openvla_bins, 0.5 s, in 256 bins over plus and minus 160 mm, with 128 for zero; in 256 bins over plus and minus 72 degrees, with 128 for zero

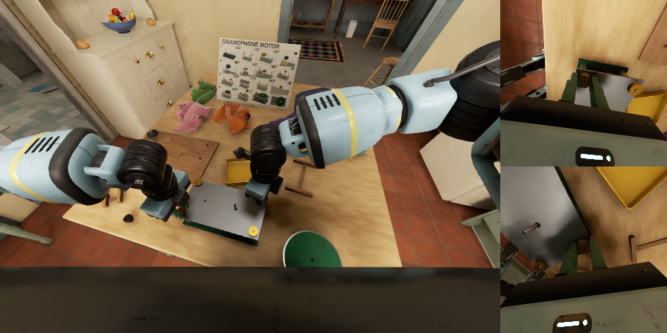R 36 91 494, 1 62 78, 49 -69 54, 23. L -194 123 470, 0 61 79, 31 -75 58, 23. Base. Head 0 52. Camera 536, 0 -62 -79

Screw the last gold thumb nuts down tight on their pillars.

128 128 128 129 189 206 0 128 128 128 127 190 209 0 128 128 128 128 128
